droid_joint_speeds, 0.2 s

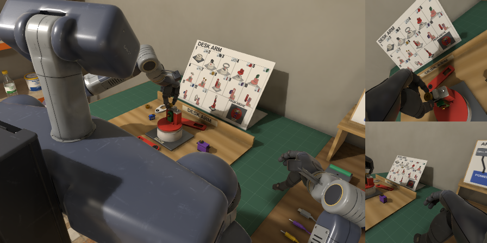R joints 107 51 -57 118 97 -76 6, 382 -329 151, 29 53 -80, 94 -3 33, 68, tips 15 5 124, 24 89 125, 6 88 125, -10 40 66, -22 39 59. L joints 30 85 -65 85 58 -87 38, 587 114 143, -1 2 -100, -98 18 1, 8, tips 16 -31 124, 16 -64 125, 7 -43 69, -9 -41 61, -21 -40 55. Torso joints 462. Base. Camera -221 -310 657, 76 35 -55, 43 -90 3

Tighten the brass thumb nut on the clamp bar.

[-0.02, 0.05, 0.04, 0.00, 0.03, 0.00, 0.04, 0.29, 0.000, 0.000, 0.000, 0.000, 0.000, 0.000, 0.000, 0.000, 0.000, 0.000, 0.000, 0.000, 0.000, 0.000, 0.000, -0.48, 0.24, -0.24, -0.17, -0.56, -0.85, 1.83, 1.00, 0.005, -0.045, -0.010, 0.006, 0.025, -0.008, 0.004, 0.002, -0.006, -0.005, -0.003, -0.008, 0.000, 0.002, -0.008, -0.015, 0.000, 0.000, 0.00]
